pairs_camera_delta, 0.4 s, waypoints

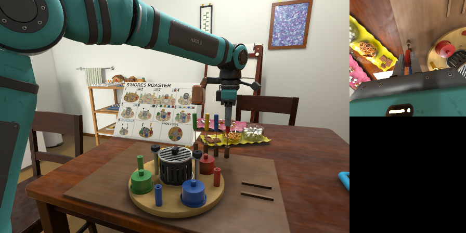R 193 20 701, 2 96 27, -33 26 -91, 17. Camera 359, -3 -96 -27

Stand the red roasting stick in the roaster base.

position x=+0 y=-13 z=-4 rotation rx=-0.2 ry=+0.1 rz=-0.3 grip=-7
